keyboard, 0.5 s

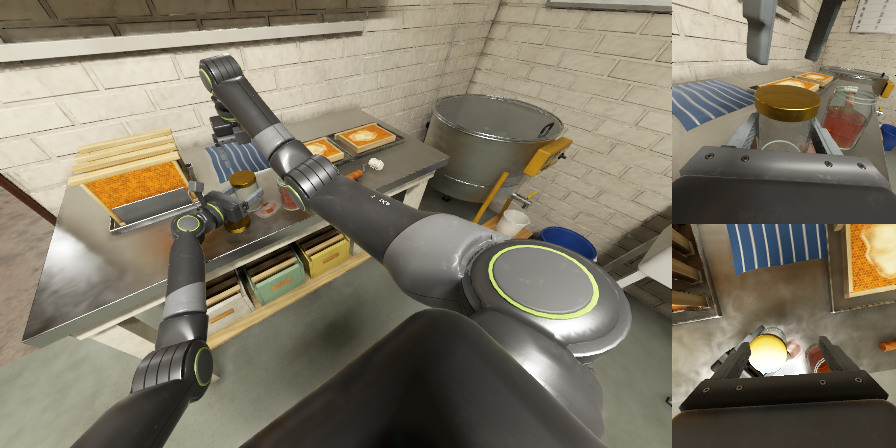R -247 328 567, -9 98 18, 88 -1 47, 98. L -262 418 540, 40 10 91, 91 0 -41, 71. Camera 478, 0 73 69, 100 0 0

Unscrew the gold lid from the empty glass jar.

R> d51 f6 w13 i18 e3 j9 z12 L> a30 r5 w22 k1 q8 x10
